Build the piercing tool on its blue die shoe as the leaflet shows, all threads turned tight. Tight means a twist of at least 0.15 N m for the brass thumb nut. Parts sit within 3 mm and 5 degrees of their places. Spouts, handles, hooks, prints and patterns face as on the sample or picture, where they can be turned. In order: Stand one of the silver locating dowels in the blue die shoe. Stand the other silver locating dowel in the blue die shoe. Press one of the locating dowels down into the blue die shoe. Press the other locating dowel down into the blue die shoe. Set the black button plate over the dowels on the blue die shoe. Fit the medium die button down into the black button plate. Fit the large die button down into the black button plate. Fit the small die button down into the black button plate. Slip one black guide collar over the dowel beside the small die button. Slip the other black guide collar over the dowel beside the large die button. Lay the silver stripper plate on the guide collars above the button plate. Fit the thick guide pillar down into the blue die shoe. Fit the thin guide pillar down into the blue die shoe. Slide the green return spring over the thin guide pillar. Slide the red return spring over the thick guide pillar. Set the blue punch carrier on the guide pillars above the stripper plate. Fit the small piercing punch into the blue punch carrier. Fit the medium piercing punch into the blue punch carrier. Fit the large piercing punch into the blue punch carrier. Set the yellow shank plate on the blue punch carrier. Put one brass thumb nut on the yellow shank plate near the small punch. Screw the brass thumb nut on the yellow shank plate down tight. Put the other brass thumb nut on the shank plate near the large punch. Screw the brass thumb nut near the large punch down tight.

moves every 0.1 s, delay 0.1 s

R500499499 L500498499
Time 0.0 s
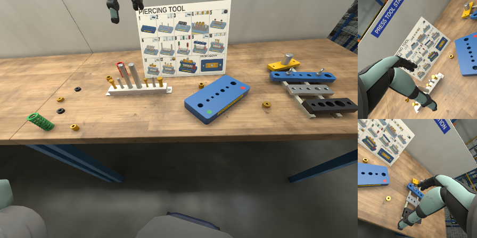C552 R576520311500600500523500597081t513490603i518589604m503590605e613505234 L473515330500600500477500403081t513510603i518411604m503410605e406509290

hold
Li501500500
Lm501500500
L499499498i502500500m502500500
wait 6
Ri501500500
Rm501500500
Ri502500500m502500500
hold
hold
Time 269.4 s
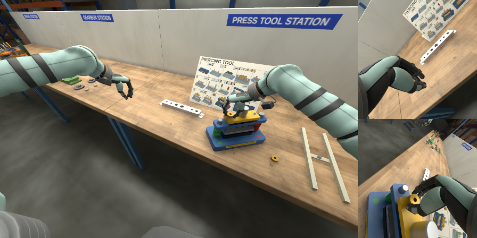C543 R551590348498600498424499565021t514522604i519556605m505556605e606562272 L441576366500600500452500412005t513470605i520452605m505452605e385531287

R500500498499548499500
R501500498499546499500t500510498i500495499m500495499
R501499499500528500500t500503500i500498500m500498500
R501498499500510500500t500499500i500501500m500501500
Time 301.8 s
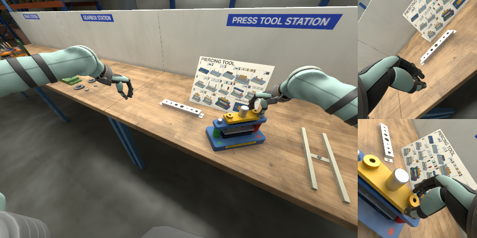C543 R579590353500600499483500598037t513514605i520564605m505564605e615555264 L441576366500600500452500412005t513470605i520452605m505452605e385531287

R497498506
R493498503
R489498506t500503500
R487498512t501505500
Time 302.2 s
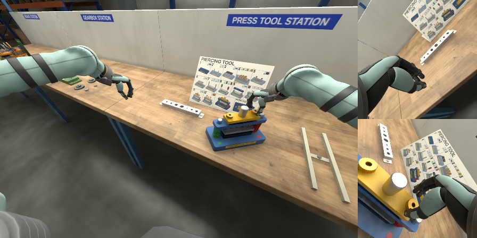C543 R578590356500600499483501598041t512510605i520564605m505564605e613555266 L441576366500600500452500412005t513470605i520452605m505452605e385531287

R494499517t501508499
R506500519t500510499
R516500512t497510499
R523499499t494508499
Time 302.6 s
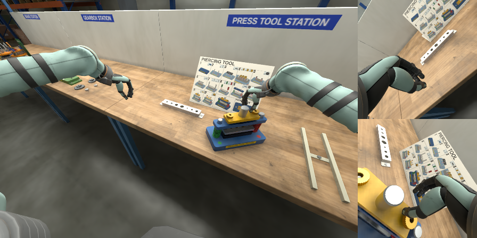C543 R577590363500600499483501598037t518515604i520564605m505564605e608555272 L441576366500600500452500412005t513470605i520452605m505452605e386531287

R519499486t494503500
R509499477t494498500
R496499478t496493501
R484499485t500489502
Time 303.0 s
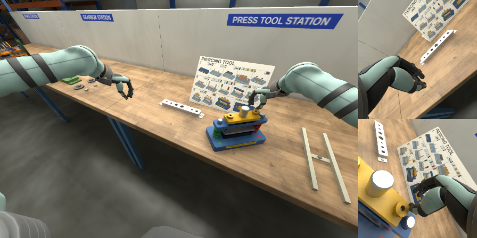C543 R582590358500600500483500599025t508526602i520564605m505564605e612555266 L441576366500600500452500412005t513470605i520452605m505452605e385531286

R478499497t505487502e493498508
R478498510t510491502e485497515
R488499518t515499502
R502500521t514508501
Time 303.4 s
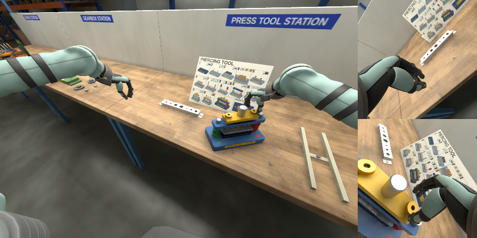C543 R575590358500600499482501598047t503505603i520564605m505564605e610555269 L441575366500600500452500412005t513470605i520452605m505452605e384531287

R514500514t508514501
R522501502t500519500
R524501496t496516500
R522501496t490510500
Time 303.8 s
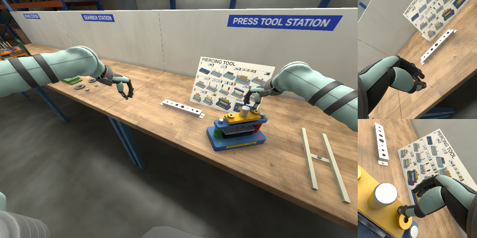C543 R580590363500600499483501599040t529511604i520564605m505564605e609555271 L442576367500600500452500412005t513470605i520452605m505452605e387531287

R515500489t488500501
R506499478t490495501
R493498475t489493501
R483497478t491492501
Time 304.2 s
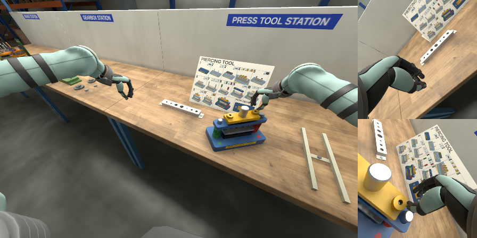C543 R584590358500600499483501599027t517524603i520564605m505564605e612555266 L441576366500600500452500412005t513470605i520452605m505452605e385531286

R485498486t495493500
R493499495t499495500
Rt503497500
Rt504499500
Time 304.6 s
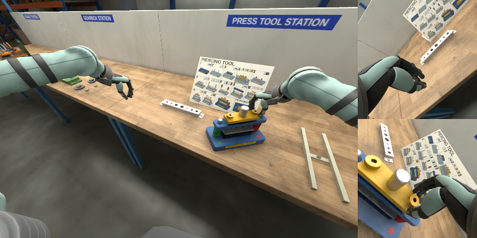C543 R580590353500600500483500598036t509515604i520564605m505564605e616555264 L441576366500600500452500412005t513470605i520452605m505452605e386531287

hold
hold
hold
R500498498
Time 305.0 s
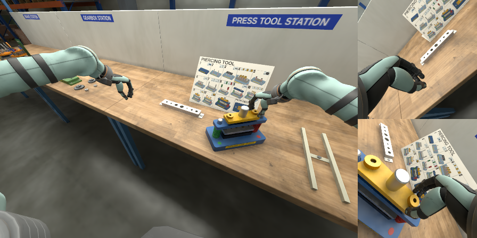C543 R579590353500600499483500598037t512514604i520564605m505564605e615555264 L441576366500600500452500412005t513470605i520452605m505452605e385531287

hold
hold
R501500505
R499501510
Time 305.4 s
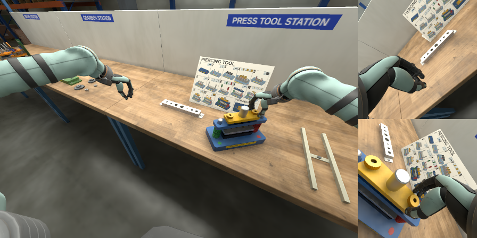C543 R580590353500600499483501598037t512514604i520564605m505564605e615555263 L441576366500600500452500412005t513470605i520452605m505452605e385531287

R492500510
R485499507
R485499501t502506500
R492499496t501508500
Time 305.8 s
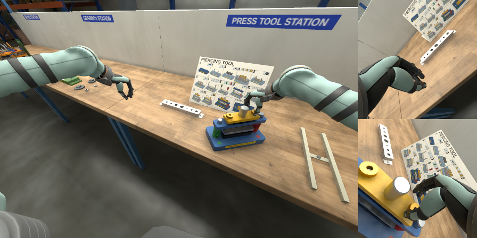C543 R575591357500600499483501598041t512510604i520564605m505564605e611555268 L441576367500600500452500412005t513470605i520452605m505452605e385531287

R508498491t501504500
R521498488t500501500
R516498491
R507499496t499499500
